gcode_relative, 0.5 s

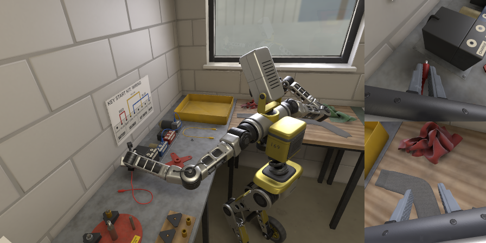R 298 -500 172, 55 -23 -80, -40 -92 0, 50. L 443 619 96, 67 -22 -71, -52 -82 -24, 12. Base. Camera -449 895 839, 71 -51 -49, -61 -79 -8

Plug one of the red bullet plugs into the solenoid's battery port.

T2 G91 G1 X2.1 Y-49.3 Z32.1 A29.3 B0.3 C-23.9 S0.0
